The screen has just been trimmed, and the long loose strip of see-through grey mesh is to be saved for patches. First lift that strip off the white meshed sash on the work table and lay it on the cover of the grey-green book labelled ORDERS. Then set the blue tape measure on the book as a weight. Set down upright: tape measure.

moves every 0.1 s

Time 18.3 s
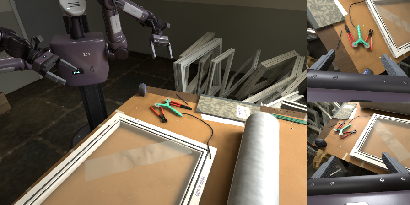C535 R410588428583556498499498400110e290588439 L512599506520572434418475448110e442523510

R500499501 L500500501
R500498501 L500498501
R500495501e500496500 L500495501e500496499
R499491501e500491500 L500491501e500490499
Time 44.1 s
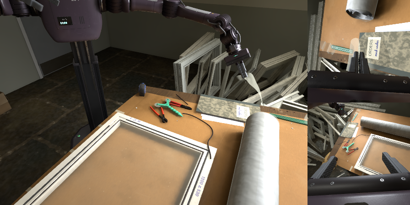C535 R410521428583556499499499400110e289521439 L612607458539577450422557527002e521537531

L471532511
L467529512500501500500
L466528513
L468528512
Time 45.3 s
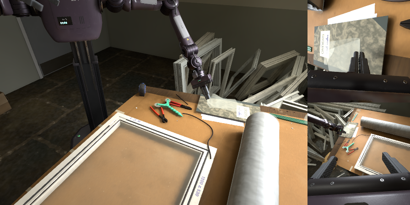C535 R410521428583556499499498400110e289521439 L576648471538578450422556528002e519536545

L496506502
hold
hold
hold
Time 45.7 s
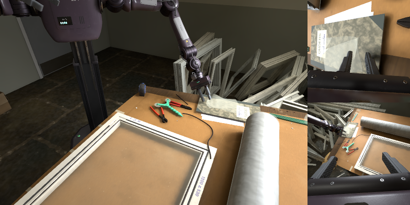C535 R410521428583556499499498400110e289521439 L576650471538578450422556528030e519537545

hold
hold
hold
hold
L498499500
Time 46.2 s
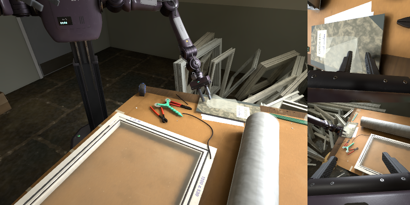C535 R410521428583556499499498400110e289521439 L576649471538578450422556528030e519537545

hold
hold
hold
L496488504
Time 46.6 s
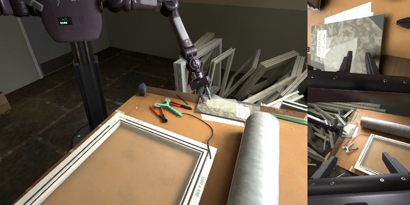C535 R410521428583556499499498400110e289521439 L575649471538578450422556528030e519537545

L492477509
L486468514
L478465516500500501500
L467473517500499505500e492470520
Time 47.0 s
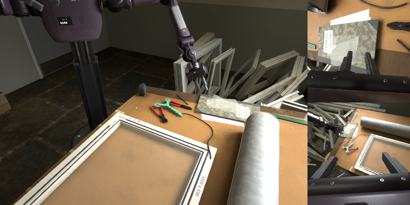C535 R410521428583556499499498400110e289521439 L568636477537578450421555528030e517524552

L457486515499497509500
L452493513499496510500
L450498514500497510532
L450498513499497510500
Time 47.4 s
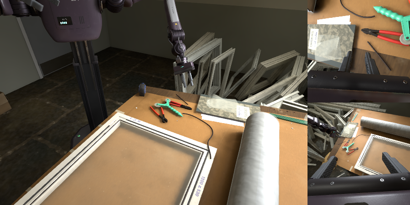C535 R410521428583556499499499400110e289521439 L547633483527583451412542523030e514514558

L450499513499497509500
L450501514499497509500
L450501514499496510500
L450501514499496510500
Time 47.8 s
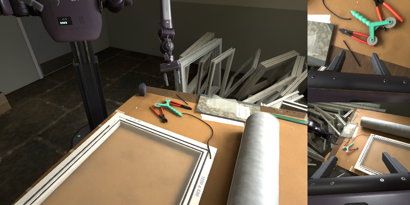C535 R410521428583556499499498400110e289521439 L525634489518585451406530517062e511508560

L450502514500497510500e497496504
L450502513500497510500e497499505
L450502513499497509500e499500501
L450502514499497509500
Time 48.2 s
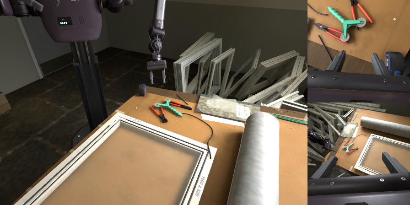C535 R410521428583556499499498400110e290521439 L502635495508587451402516512062e510507562

L451502514499497510500
L454502512499497509500
L458501511499497508500
L468500509500498506500
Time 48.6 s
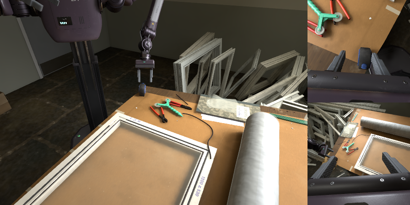C535 R410521428583556499499498400110e290521439 L483636500499587450400503507062e511509560

L479501507500499504500
L490501503
L497500501
hold
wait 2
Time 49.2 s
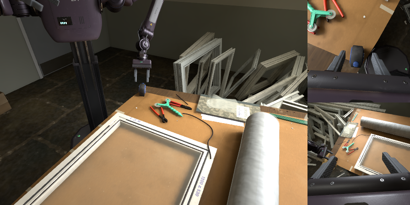C535 R410521428583556499499498400110e290521439 L480636501497587450400500506062e512510559

hold
L499500501
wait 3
L500508500
L501516498500501500500
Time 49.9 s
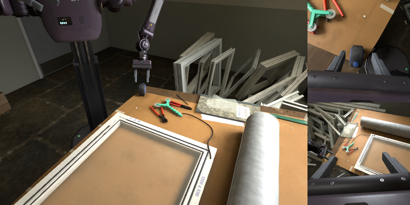C535 R410521428583556499499498400110e290521439 L480637501497587450400500506062e513512559

L502522497
L502524496500502500500
L501522498
L500517499
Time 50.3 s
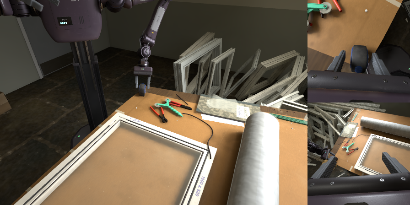C535 R410521428583556499499498400110e290521439 L481648499496587450400500509062e516522555

L499513500
L498511500
L499506500
hold
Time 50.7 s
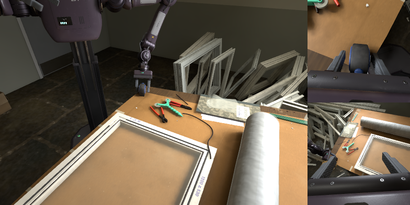C535 R410521428583556499499498400110e290521439 L481653499496587450400500509062e517527553

hold
L499499501500500500460
L499499501500500500460
L499500501499500500460
hold
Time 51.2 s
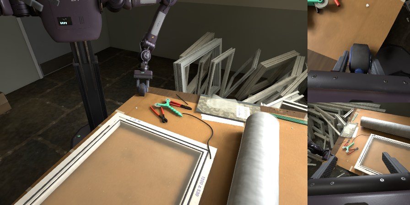C535 R410521428583556499499498400110e290521439 L481653499495586450400500509039e517527553

L499499500500500500460
L500499500500500500468
hold
hold
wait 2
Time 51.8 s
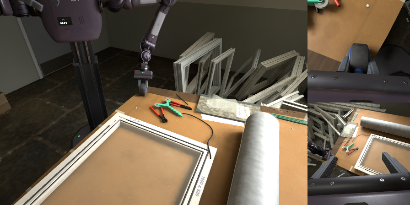C535 R410521428583556499499498400110e290521439 L481653498495586450400500509032e517527553

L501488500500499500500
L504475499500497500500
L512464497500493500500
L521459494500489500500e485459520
